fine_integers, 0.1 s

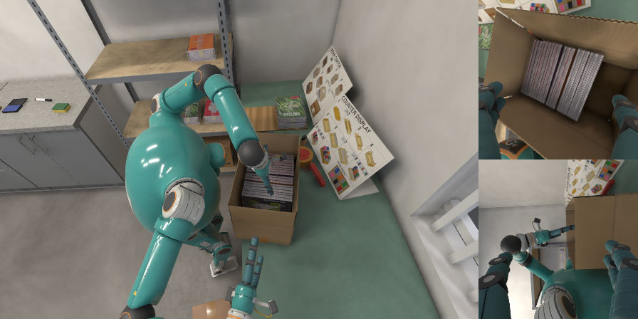R 153 -441 342, 59 81 1, 0 0 -100, 126, tips 0 -75 146, 12 74 146, -12 74 147. L 305 -179 312, 34 31 -89, -22 -89 -40, 126, tips 0 84 140, 12 -82 141, -12 -82 141. Base. Camera 89 -650 1015, 15 61 -78, 94 -34 -9
15261,-44086,34201,-15076,4909,-4959,12610,0,-7527,14563,1152,7380,14626,-1151,7391,14653,30478,-17880,31177,-27039,4069,-4245,12610,0,8444,13990,1152,-8239,14117,-1152,-8177,14103,0,0,0

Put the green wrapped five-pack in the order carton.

15340,-44039,34120,-15092,4938,-4937,12582,0,-7516,14568,1152,7366,14655,-1152,7440,14682,33619,-12850,33276,-27223,1980,-4521,12610,0,10114,12663,1152,-10188,12890,-1151,-10165,12879,-6,-14,1
